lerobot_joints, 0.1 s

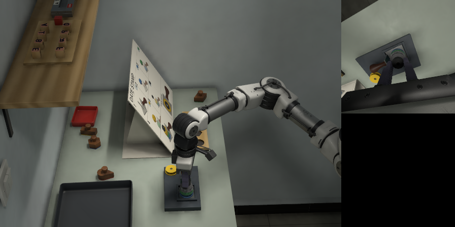R joints 53 103 -84 95 104 -94 52, 764 -36 84, 0 2 -100, 16 99 2, 28. Torso joints 506. Base. Camera 757 1282 1351, 3 -80 -60, -100 -2 -3
{"j1.pos": 53.1, "j2.pos": 103.0, "j3.pos": -84.2, "j4.pos": 95.0, "j5.pos": 104.0, "j6.pos": -93.7, "j7.pos": 52.1, "grip.pos": 25, "t1.pos": 505.9, "forward.pos": 0.0, "left.pos": 0.0, "turn_left.pos": 0.0}

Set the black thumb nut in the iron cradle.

{"j1.pos": 52.8, "j2.pos": 101.4, "j3.pos": -82.6, "j4.pos": 94.9, "j5.pos": 102.4, "j6.pos": -95.6, "j7.pos": 24.5, "grip.pos": 15, "t1.pos": 505.0, "forward.pos": 0.0, "left.pos": 0.0, "turn_left.pos": 0.0}
